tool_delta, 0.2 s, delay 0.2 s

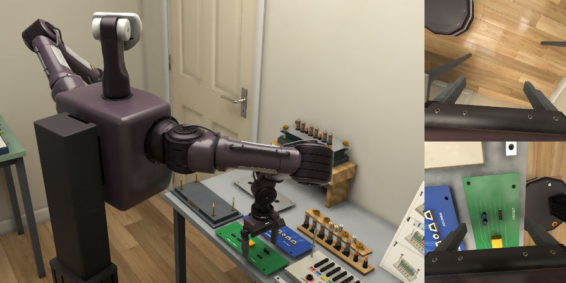R 161 902 1138, 0 100 0, -81 0 -58, 110. L -446 775 1636, 0 100 0, -76 0 65, 110. Base. Camera 1741, 0 42 91, 100 -1 0

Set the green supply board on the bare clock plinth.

R500500518500500500500 L500500500 B500500500
